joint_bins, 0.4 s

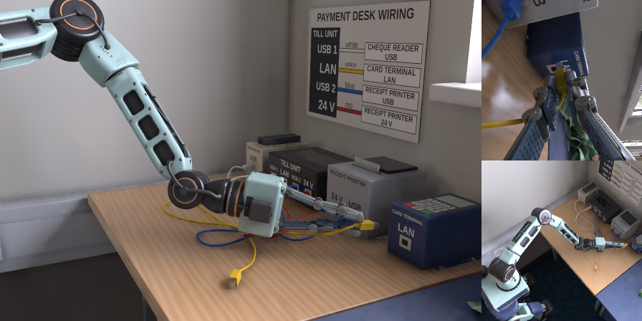R joints -21 74 -35 94 45 -47 -80, 749 -203 62, 80 -57 -15, 15 -4 99, 12. Torso joints 330. Camera 245 -866 372, 40 88 -24, 91 -42 0

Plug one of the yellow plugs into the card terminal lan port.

128 129 127 127 127 130 127 0 128
